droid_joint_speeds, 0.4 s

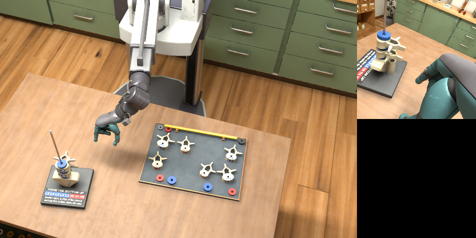R joints -15 93 102 -41 -82 109, 707 49 158, 36 3 -93, 9 -100 1, 35, tips 16 10 122, 16 85 123, 7 36 87, -8 31 78, -18 32 70. Torso joints 630. Base. Camera 1570 564 1615, -58 -15 -80, -29 96 3

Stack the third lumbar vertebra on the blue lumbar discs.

[-0.41, -0.12, -0.039, -0.08, -0.31, 0.61, 0.62, 0.000, 0.000, 0.000, 0.000, 0.000, 0.000, 0.000, 0.000, 0.000, 0.000, 0.000, 0.000, 0.000, 0.000, 0.000, 0.000, 0.000, 0.000, 0.000]
